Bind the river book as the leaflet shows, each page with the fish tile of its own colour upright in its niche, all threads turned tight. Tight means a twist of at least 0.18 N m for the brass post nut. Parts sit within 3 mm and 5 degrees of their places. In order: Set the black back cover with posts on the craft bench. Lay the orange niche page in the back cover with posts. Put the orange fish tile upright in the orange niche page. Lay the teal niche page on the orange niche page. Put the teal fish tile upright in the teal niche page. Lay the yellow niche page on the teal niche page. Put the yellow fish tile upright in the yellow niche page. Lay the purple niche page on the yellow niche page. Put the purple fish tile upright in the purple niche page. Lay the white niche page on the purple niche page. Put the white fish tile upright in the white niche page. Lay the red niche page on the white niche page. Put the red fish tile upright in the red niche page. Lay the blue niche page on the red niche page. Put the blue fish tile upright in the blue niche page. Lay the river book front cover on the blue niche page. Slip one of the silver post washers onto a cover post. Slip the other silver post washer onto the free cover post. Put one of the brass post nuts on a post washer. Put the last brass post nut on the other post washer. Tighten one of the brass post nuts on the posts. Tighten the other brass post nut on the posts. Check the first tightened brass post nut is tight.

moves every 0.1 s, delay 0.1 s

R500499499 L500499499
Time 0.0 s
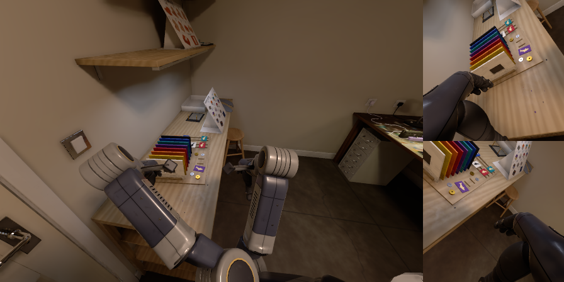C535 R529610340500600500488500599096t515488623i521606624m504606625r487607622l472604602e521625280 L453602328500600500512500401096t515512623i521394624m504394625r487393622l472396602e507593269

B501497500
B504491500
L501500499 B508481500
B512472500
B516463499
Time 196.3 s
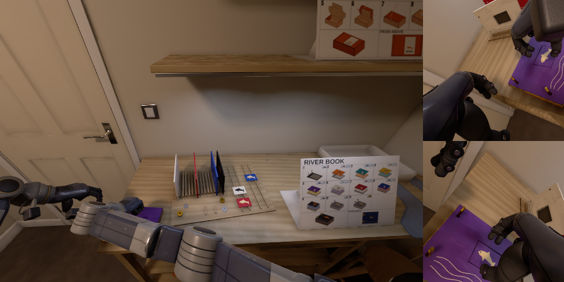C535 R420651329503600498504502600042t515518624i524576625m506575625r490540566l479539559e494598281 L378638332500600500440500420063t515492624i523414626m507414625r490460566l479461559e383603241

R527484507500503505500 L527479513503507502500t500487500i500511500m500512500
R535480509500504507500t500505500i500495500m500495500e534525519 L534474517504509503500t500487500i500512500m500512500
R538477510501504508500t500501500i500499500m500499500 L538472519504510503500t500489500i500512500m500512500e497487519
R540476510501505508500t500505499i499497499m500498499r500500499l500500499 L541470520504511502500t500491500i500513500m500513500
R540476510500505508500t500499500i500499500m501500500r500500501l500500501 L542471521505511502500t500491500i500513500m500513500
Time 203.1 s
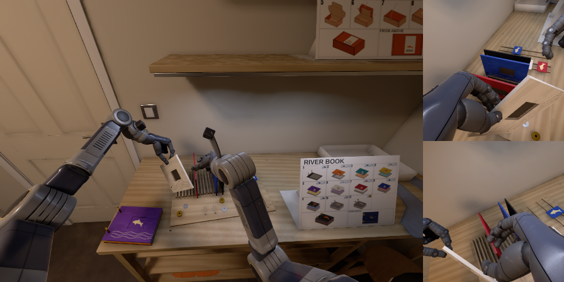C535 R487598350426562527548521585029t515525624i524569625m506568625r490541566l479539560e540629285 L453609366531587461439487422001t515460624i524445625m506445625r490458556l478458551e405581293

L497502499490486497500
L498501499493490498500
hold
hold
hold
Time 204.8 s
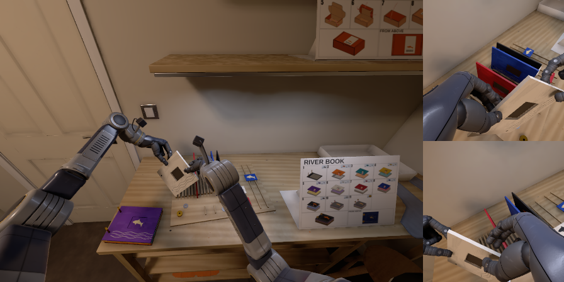C535 R478606353424559528548521585020t515530624i524565625m506566625r490540566l479539560e539631280 L452609366541580457452479415001t515460624i524445625m506445625r490458556l478458551e404582292

Rt501507498i499496499m500496499r500500499l500501499
Rt499495502i500502501m500501501r500500502l500500501
Rt500505499i500497499m500496499r500500499l501500499
Rt499498502i501498501m500497501r500500501l501500501
Rt500500501r500500501
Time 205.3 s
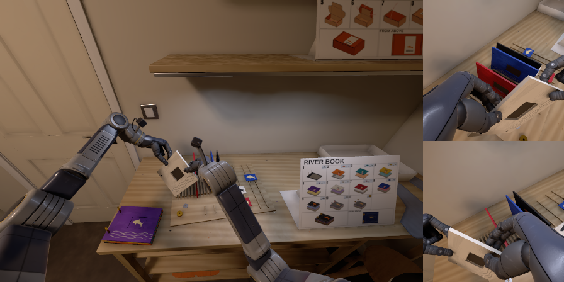C535 R477606353424559529548521585009t515537623i523561624m506561624r490540565l479539559e539631280 L452609366541580457452479415001t515460624i524445625m506445625r490458556l478458551e404582292

Rt500500501i500498501m500497501
Rt500503500i500495500m500496500
Rt500503500i500495500m500495500
Rt500503500i500495500m500495500
Rt500498500i500499500m500498500
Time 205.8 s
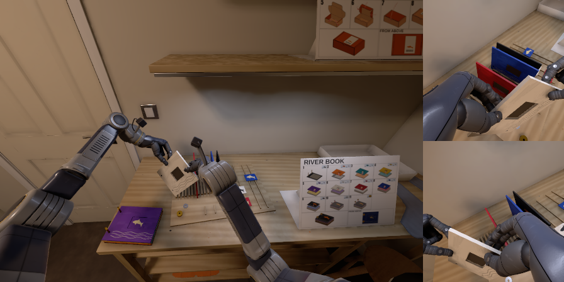C535 R477606353424559529549521585004t515537624i524556626m506556625r490540566l479539560e539631280 L452609366541580457452479415001t515460624i524445625m506445625r490458556l478458551e404582292

Rt501509497i499496498m500497498r500500499l500500499
Rt502519492i498492496m499493495r500500497l500500497
Rt503526489i497489495m499490494
Rt502523490r500500497
Ri498488495r500500497l501500498
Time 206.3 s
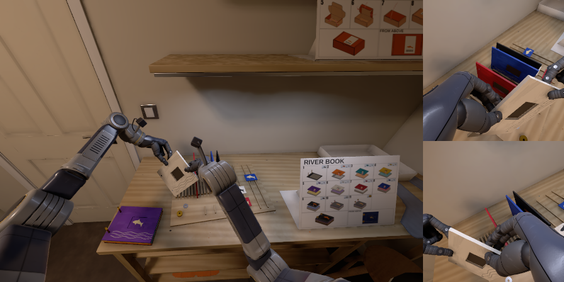C535 R477606353424559529548521585001t515539623i523555625m506555624r490540563l479539557e539631280 L452609366541580457452479415001t515460624i524445625m506445625r490458556l478458551e404582292

Rl501501498
Rr500500497l501501498
Rr500500497l500500498
Lt502486495i498507497m500507496r500499500
Rr500501497l500500498 Lt501495499i499502499m500502499r500499500
Lt500501500i500499500m500499500r500501500
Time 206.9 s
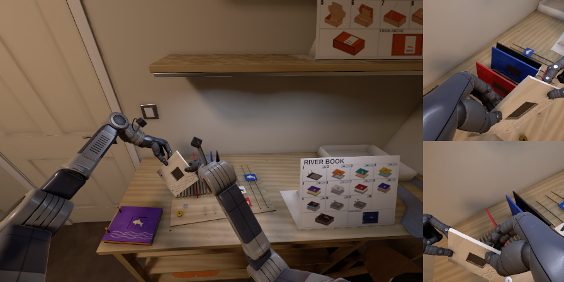C535 R477606353424559529549521585000t515539623i524555625m506555624r490540558l479540553e539631280 L452609366541580457452479415002t515461625i524444625m506444625r490457556l478458551e404582292

Lt500502500i500498500m500498500r500501500
Rr499501499l500501499 Lt500503499i500497500m500497500
Lt500504500i500496500m500496500
Lt500506500i500495500m500495500r500500503l501502502
Rr500501499l500501499 Lr500501503l500501503
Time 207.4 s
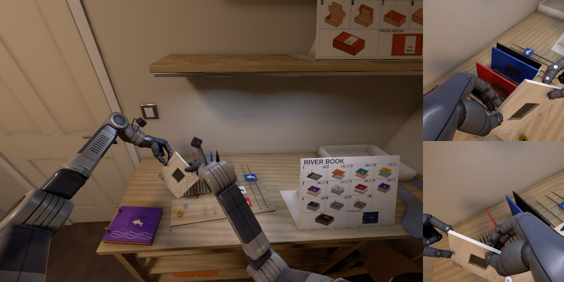C535 R477606353424559529549521585000t515539623i524555625m506555624r490542557l478541552e539631280 L452609366542580457452479415012t515466625i524440625m506440625r490458557l478458551e404582292

Lr500501507l501502506
Ll500501503
R500499498499500502500 L499498499t500503500i500497500m500497500
R497498494495502506500 L485492499502501501500t500512500i500488500m500488500r500500502l500500502e495490499
R494496490490504511500 L470487497504502503500t500520500i500480500m500480500r500500502
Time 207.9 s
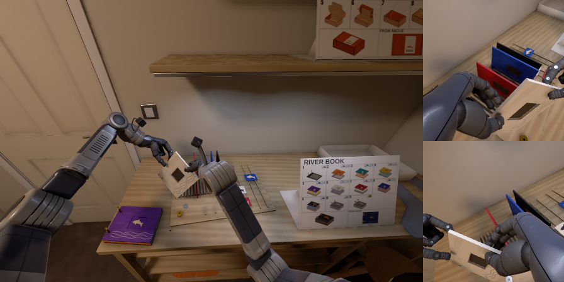C535 R477606352423557528549526583000t515539623i524555625m506555624r490542556l478542551e538631280 L450608366541581458452480415023t514472625i524434625m506434625r490459563l478460556e403580292

R491494488488504513500 L459492489506502505500t501520500i500480500m500480500r500500502
R490494489488504513500 L455502482507503506500l500500502
R490494490488504513500 L454507479508503506500
R490494490487504513500 L455507478508503506500e476506472
R490496489487504514500 L455507478508503506500t500501500l501501501
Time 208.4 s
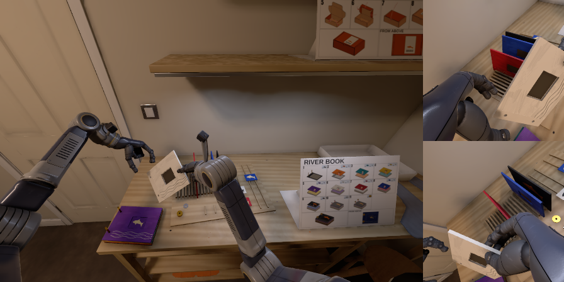C535 R471602347412542523545556570001t515539623i524555625m506555624r490542556l478542551e534629281 L425609358530590468450486415063t515492625i524414625m506414625r490459565l478460559e391582280

R491497489487505514500 L455507478507504506500
R490499488487504513500 L456508479507504506500
R489501488488504513500 L456507479508503507500e486505475
R488505488488504513500 L455507479508503507500e486502473
R488510487488504514500 L455507478508503506500
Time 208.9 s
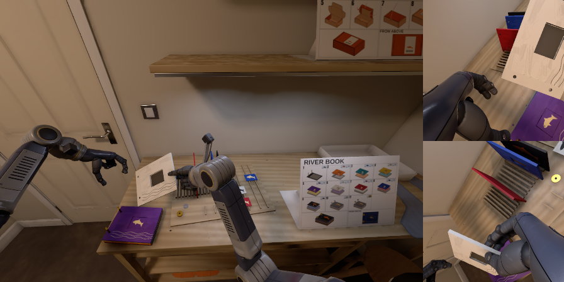C535 R464603341406525522533580549001t515539623i524554625m506555624r490542556l478542551e531630278 L399614348517597480445492417063t515493625i524414625m506414625r490459566l479461560e382585264

R487518486488504514500 L455507478508503506500
R485525484487505513500 L455508479508504506500
R483535483487505513500 L456509478507504506500
R482543482488504513500 L459512478507503507500e495505478
R482547481488504513500 L475524480507502506500e498513476
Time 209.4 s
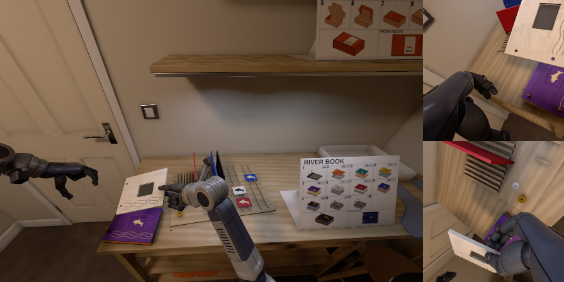C535 R454618333404507527514596526001t515539624i524554625m506555624r490542556l478542551e536637264 L373620336505600494441498420063t515493625i524414625m506414625r490459566l479461560e378589251

R482547481488504514500 L494536483506502505500
R481548481488504514500 L514540489
R483545482489504512500 L527536495501501501500
R490528488493503507500t503523490m499491496r500501500 L521521498
L508506499
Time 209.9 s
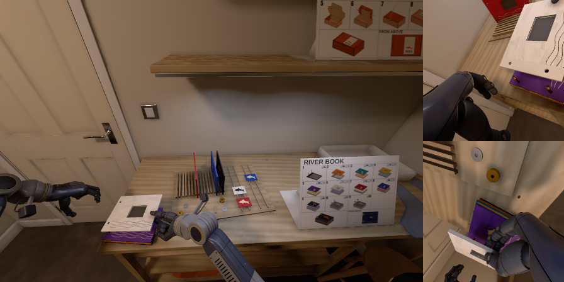C535 R445641325406493534494600505001t515539624i524554625m506555624r490542556l478542551e545640252 L378638332500600500439500421063t515493625i524414625m506414625r490459566l479461560e382602242

hold
hold
hold
hold
hold
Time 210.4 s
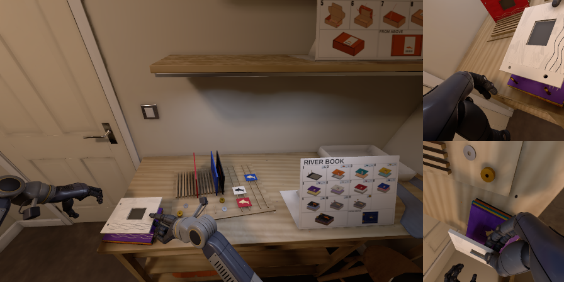C535 R445641325406493534494600505001t515539624i524554625m506555624r490543556l478542551e545641252 L378638332500600500439500421063t515493625i524414625m506414625r490459566l479461560e382603242

hold
hold
R495502500501499502500
R490505501501499503500
R491507500500499503500
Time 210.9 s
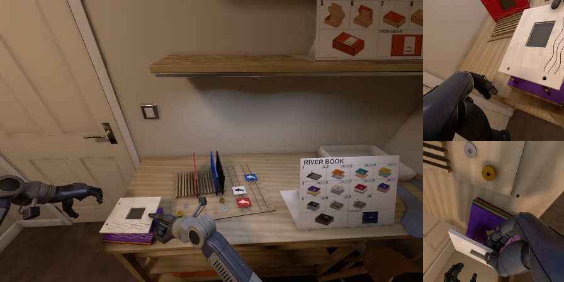C535 R442642325406491533492600506001t515539624i524554625m506555624r490543556l478542551e544640252 L378638332500600500439500421063t515493625i524414625m506414625r490459566l479461560e382603242

R495507499
R499505499
R500501499500500501500
hold
hold
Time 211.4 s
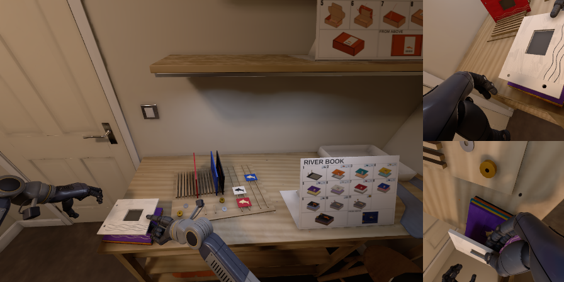C535 R441645325406489533490599505001t515539624i524554625m506555624r490543556l478542551e544640253 L378638332500600500439500421063t515493625i524414625m506414625r490459566l479461560e382602242

R501500499
R501502499
R501504499
R501505499
R502506499
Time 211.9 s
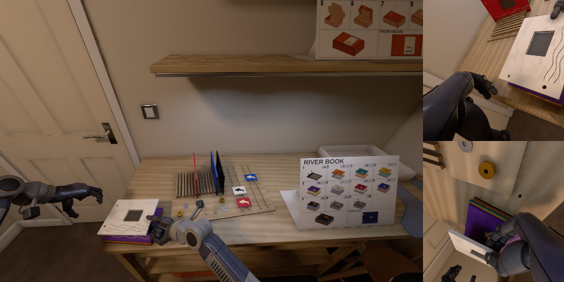C535 R441646325406489533491599505001t515539624i524554625m506555624r490543556l478542551e544640252 L378638332500600500439500421063t515493625i524414625m506414625r490459566l479461560e382603242

R502506499
hold
Rt504524489
hold
hold
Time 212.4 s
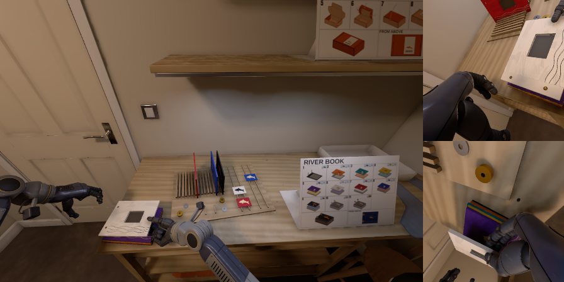C535 R441648325406489533491599505001t515539624i524554625m506555624r490543556l478542551e545640252 L378638332500600500439500421063t515493625i524414625m506414625r490459566l479461560e382603242

L512501498501492502500
L524502497501485503500e506513481
R501499499 L530501496501483503500e507513481
L529501496501483503500e508513485
L529502496501483502500e509514488
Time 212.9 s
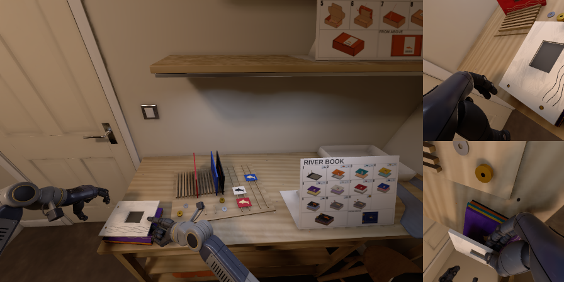C535 R441648325406489533491599505001t515539624i524554625m506555624r490543556l478542551e545640252 L389639331495600501460499408063t515493625i524414625m506414625r490459566l479461560e385609234

L529503497501483502500
L529505497501483503500
L528508497501484503500
L525513497501485502500
L520517497501488502500
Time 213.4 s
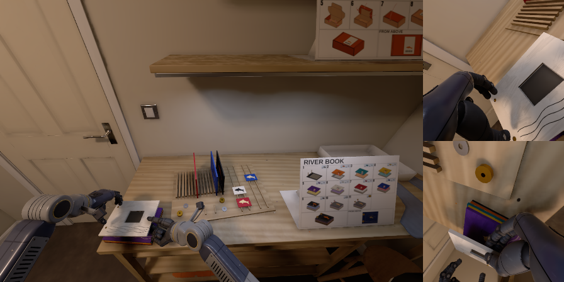C535 R441648325406489533491599505001t515539624i524554625m506555624r490543556l478542551e545640252 L403644330491600500490500401063t515493625i524414625m506414625r490459566l479461560e392617231

R500501499499500498500 L511515498501494501500
R500502499497500495500t503519493i498492497m500494498 L504511499
R499500499497500491500t501506498i499497499m500498499
R500499499499500488500t500499500i500501500m500501500 L501502499
R501499499500500486500t500498500i500502500m500502500 L501504499
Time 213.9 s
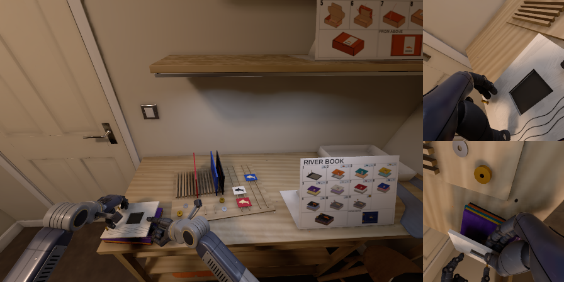C535 R440649325406503533504600502003t515537624i524555625m506556625r490543556l478542551e541640255 L406649330490599501495500400063t515493625i524414625m506414625r490459566l479461560e396621230

R501499499499500486500t500497500i500503500m500503500 L501507499
R501499500499500486500t500496500i500504500m500504500 L501508499e501501498
R501500500499500485500t500496500i500505500m500505500r500498504l501498502 L501508499e501500498
R500500499499500486500t500497500i500505500r500499503l500499502 L500505499
R501500499500500486500t500498500i499504499m500503500r500498507l501498506
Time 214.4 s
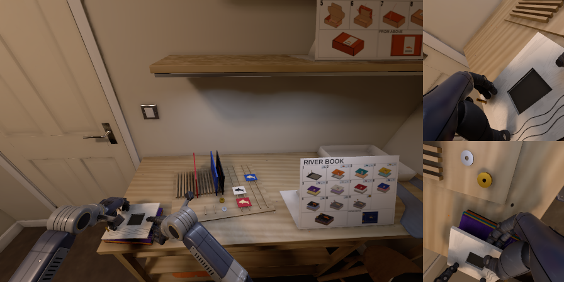C535 R440651325410529533531595501015t515532624i524563625m506562625r490541559l478541552e533637262 L406653330490599501495501400063t515493625i524414625m506414625r490459566l479461560e397622229

R507504499500500488500i499502499l500499503
R512508499500500491500i499500500m501500500r500500504l501498504
R513511499500500495500r500500502l501499503
R512510499500500498500i500498500r500500502 L502495499
R517505498i500498500m500501501l500500502 L502476499
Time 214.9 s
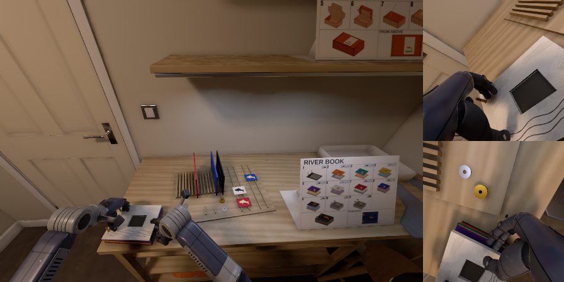C535 R446656325415541533544590501017t515531624i523564625m507562625r490541564l479539558e532637262 L406653330490599501495500400064t515493625i524414625m506414625r490459566l479461560e397622229

R521497498500500501500r500500502 L501460499
R521482498500500504500 L501470499
R517470499500500507500
R510477499 L501498500
hold
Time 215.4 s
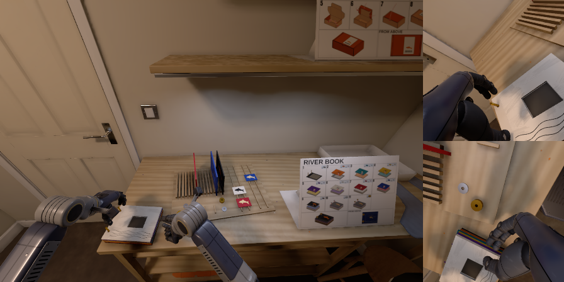C535 R454647324413536532538592501016t515531624i523563625m507563625r490541566l479539559e537638260 L406642330490599501495500400064t515493625i524414625m506414625r490459566l479461560e393618232

hold
hold
hold
hold
R512489505503494497500t500490500i500509500m500509500 L496499499500503500500
R522478512506488492500t500484500i500515500m500515500 L490498500499506499500
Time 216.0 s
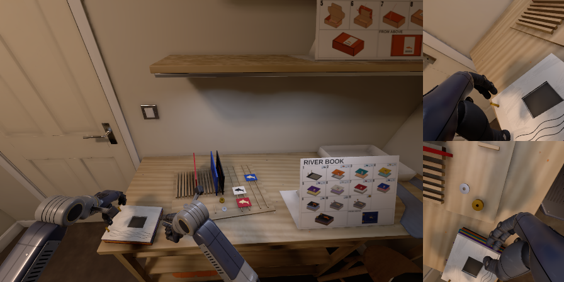C535 R455647325412536531539592502017t515531624i523563625m506563625r490541566l479539559e537638260 L406642330490599501494500400064t515493625i524414625m506414625r490459566l479461560e393618232

R526475515507486490500e496495520 L488497501499508499500
R525476515507485490500t500492500 L488497501500508499500
R525476514507485490500 L488498500500508499500e492491498
R525475513507486490500 L488497500500508499500
R525476513507486490500 L488497500500508499500
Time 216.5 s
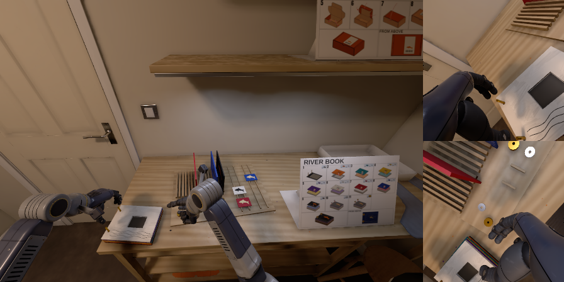C535 R468633332414549513551582526047t515516624i523578625m507578625r490541566l479539559e535634271 L399641330492600501480499402064t515493625i524414625m506414625r490459566l479461560e389613231

R525477514507486490500 L488497500500508499500
R525478514507486490500 L488498500499508499500
R525480514507485490500 L488498500499508498500
R524483514507485490500 L489497501500507498500
R524486514507486490500 L489497500500507499500
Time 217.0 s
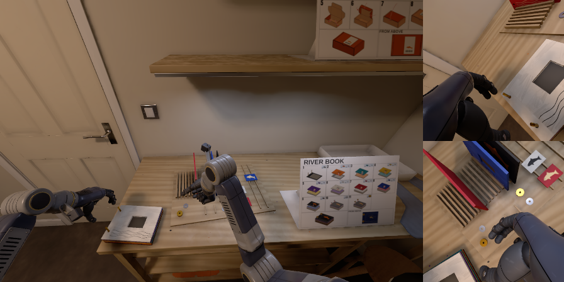C535 R482622340423564498555567551047t515516624i523578625m507578625r490541566l479539559e535628284 L392640331495600501465499406064t515493625i524414625m506414625r490459566l479461560e386609233

R524491513507486490500 L488498500500508499500
R524495513507486491500 L488498500500508499500
R524498513507486491500 L488497500499508499500e493489508
R524498513508485490500 L489497501499508499500e493488509
R524499513508485490500 L488497501500508499500
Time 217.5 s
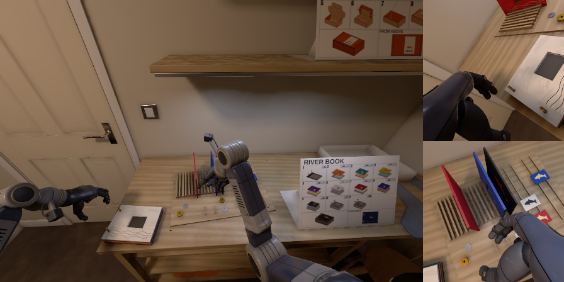C535 R495619347439578488548549573047t515516624i523578625m507578625r490541566l479539559e541625290 L385639331497600500451499413064t515493625i524414625m506414625r490459566l479461560e383605237

R524499513507486490500 L488498500500508499500
R524498512507486490500 L488497500500508499500
R524498512507486490500 L489497500499507499500
R524499512507486491500
R524499512507486491500 L499499499500501500500
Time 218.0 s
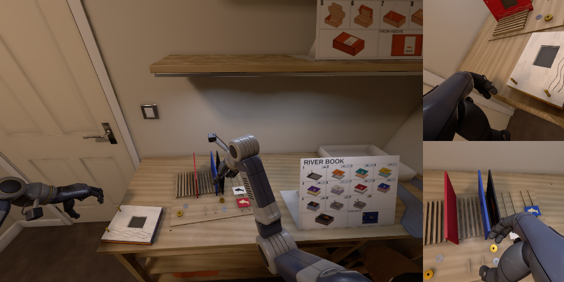C535 R509619355459590485533530590047t515516624i523578625m507578625r490541566l479539559e549624293 L378638332500600500439500420064t515493625i524414625m506414625r490459566l479461560e381601241

R524500512507486490500 L501499499
R524501512507486490500
R523504512508486490500e518500499
R523508512508486490500
R524514512507486491500
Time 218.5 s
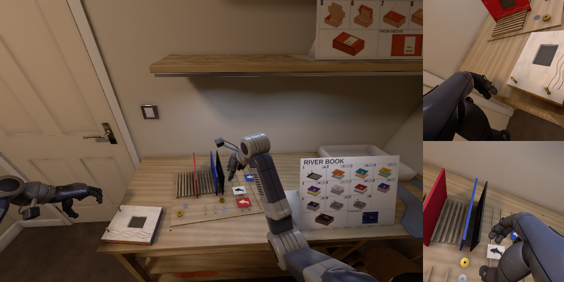C535 R522621362480598490511512599047t515516624i523578625m507578625r490541566l479539559e558623293 L378638332500600500439500421064t515493625i524414625m506414625r490459566l479461560e381601241

R524521511507486491500
R521533509506487491500
R518543508505489493500
R514550506504492495500
R510548504504495496500
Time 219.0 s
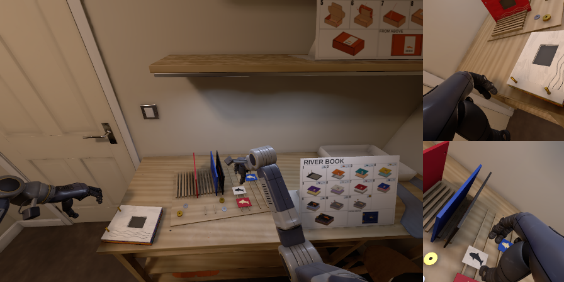C535 R534638369497600498488502599047t515516624i523578625m507578625r490541566l479539559e562631282 L378638332500600500439500421064t515493625i524414625m506414625r490459566l479461560e381601241

R505530501
R502510499501499500500
hold
hold
R500515504
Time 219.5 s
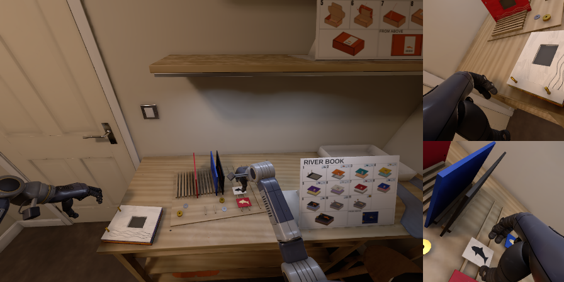C535 R536649370500600500484500599047t515516624i523578625m507578625r490541566l479539559e562633277 L378638332500600500439500421064t515493625i524414625m506414625r490459566l479461560e381601241

R500529507
R500525505
R500514501
R500506499
hold
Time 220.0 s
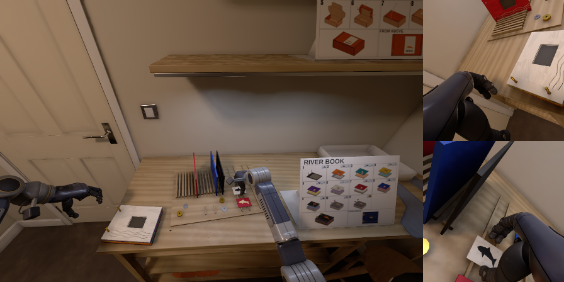C535 R535660372500600500484500599047t515516624i523578625m507578625r490541566l479539559e561634275 L378638332500600500439500421064t515493625i524414625m506414625r490459566l479461560e381601241

hold
Rt500505500i500496500m500495500
Rt500506500
Ri500496500m500495500
Rt500504500i500496500m500495500
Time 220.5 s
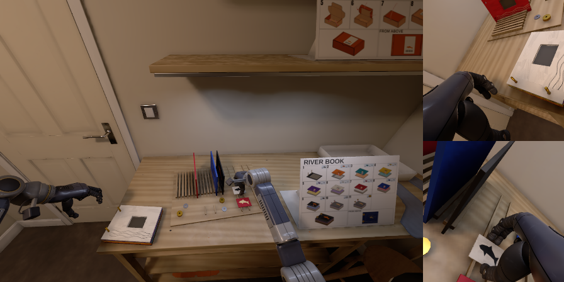C535 R535660372500600500484500599039t515520624i523574625m507574626r490541566l479539559e561634275 L378638332500600500439500421064t515493625i524414625m506414625r490459566l479461560e381601241

Rt500499500i500496500m500499500
Ri500496500
Rt500501500i501500500m500498499
Rt501507499i500499500m500496499r500500499
Rt501509499i500498500m500495499r500500497l500501498
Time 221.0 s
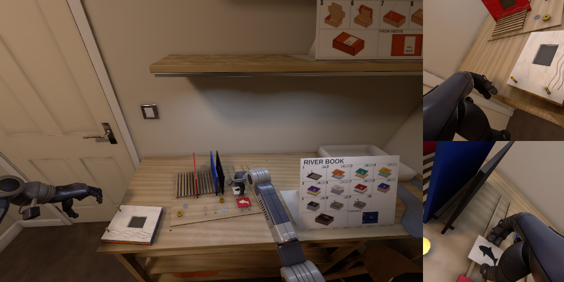C535 R535660372500600500484500599036t515520624i524571625m507571625r490541566l479539559e561634275 L378638332500600500439500421064t515493625i524414625m506414625r490459566l479461560e381601241

Rl501500497
Rt500507499i500497499m500496499r500500497
Rt500507499i500497499m500495499r500500497l501501498
Rt500508499r500500497l500500498
R501500499t501509498i500498499m499494498r500500497l500500498
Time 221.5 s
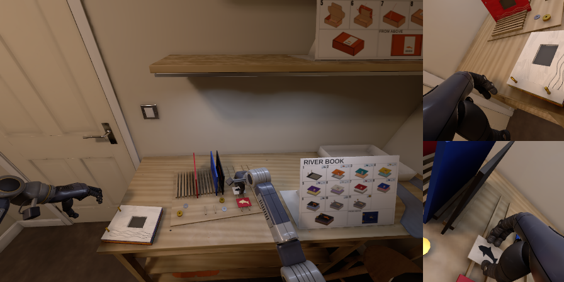C535 R535659372500600500484500599030t515524624i524568625m507570625r490541561l479540556e561634276 L378638332500600500439500421064t515493625i524414625m506414625r490459566l479461560e381601241

R501495499r500500497l500500498
R501487499l501501498
R501472499i499497500r500501497l500501498
R501459499
R501450499
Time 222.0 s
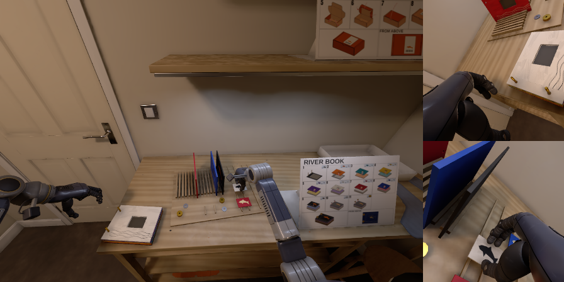C535 R535648372500600501484499599028t515525624i523566624m506571625r490541558l479540552e562632280 L378638332500600500439500421064t515493625i524414625m506414625r490459566l479461560e381601241

R499447499r499501499l500501499
R495447497e504480529
R488450494499501500500e501479528
R476459489500502500500e493483524
R463470485500502500500r500501499l500501499
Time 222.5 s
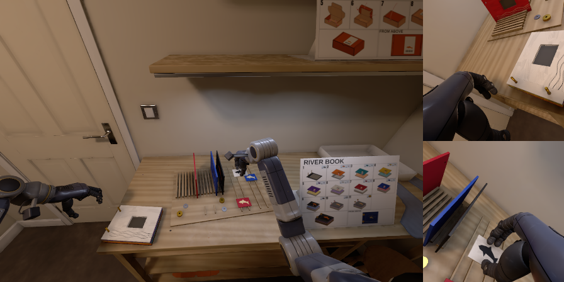C535 R529621369500600501486499599028t516525624i523566624m506571625r490542557l478541552e561623293 L378638332500600500439500421064t515493625i524414625m506414625r490459566l479461560e381601241

R455483482500502500500
R452492481500502500500
R451497481500503500500
R451499480499503500500
R452500480499502500500
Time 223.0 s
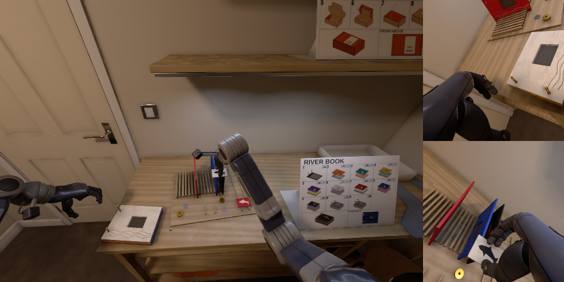C535 R502617359500600500491500600028t516525624i523566624m506571625r490543556l478542551e549620298 L378638332500600500439500421064t515493625i524414625m506414625r490459566l479461560e381601241

R451500481500502500500
R451500481500502501500
R451499480500502501500e472489504
R452500480500503500500
R452502481500503500500
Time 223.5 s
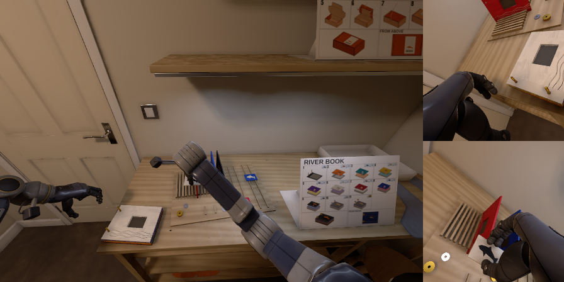C535 R475617349500600500495500600028t516525624i523566624m506571625r490543556l478542551e533615300 L378638332500600500439500421064t515493625i524414625m506414625r490459566l479461560e381601241

R453510481500502501500
R455517482501502501500
R458524483501502500500
R460529484500502500500
R462532484500502501500
